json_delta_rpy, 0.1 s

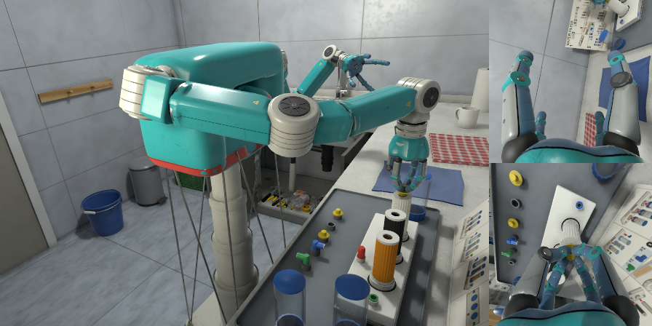R 512 40 185, 0 0 -100, 93 -36 0, 9, tips 0 -10 123, 11 0 123, 0 12 124, -11 0 124. L 299 500 361, 82 -52 -23, -56 -72 -41, 126, tips 0 73 123, 73 0 123, 0 -73 123, -73 0 123. Base. Camera 603 -714 566, -54 74 -40, 82 56 -7

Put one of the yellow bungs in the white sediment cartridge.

{"right": {"position": {"x": 0.4, "y": -0.1, "z": -3.8}, "grip": 0.00, "index": {"index_x": 0.2, "index_y": 1.0, "index_z": 0.4}}}
